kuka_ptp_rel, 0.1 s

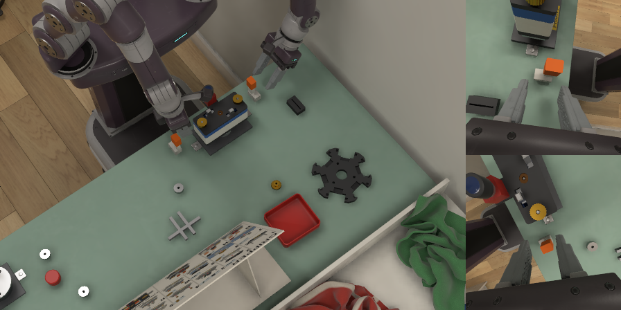R joints -19 25 5 132 33 18 91, 333 -51 136, -2 18 -98, 97 -23 -6, 38. L joints 32 25 42 107 52 36 8, 309 221 60, 1 -54 -84, -100 -1 0, 46. Torso joints 676. Base. Camera 1169 -433 1833, -37 23 -90, 58 81 -3

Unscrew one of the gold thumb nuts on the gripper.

R: PTP_REL {A1 -3.27, A2 1.58, A3 -1.29, A4 -1.66, A5 -7.81, A6 1.28, A7 12.32}
